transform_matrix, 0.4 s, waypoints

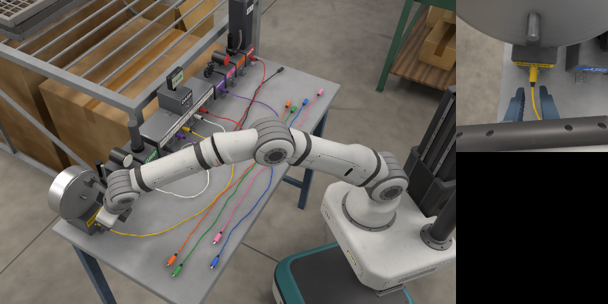R 827 -153 917, 32 -27 -91, -63 -77 0, 22. Base. Camera 711 588 1956, -21 -63 -75, -95 31 0
matrix: 0.705 -0.633 0.321 0.827 -0.574 -0.774 -0.266 -0.153 0.417 0.003 -0.909 0.917; gripper: 0.022
base: 0.000 0.000 0.000

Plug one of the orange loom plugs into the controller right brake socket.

matrix: 0.884 -0.236 0.403 0.775 -0.213 -0.972 -0.100 -0.106 0.415 0.003 -0.910 0.931
base: 0.000 0.000 0.001
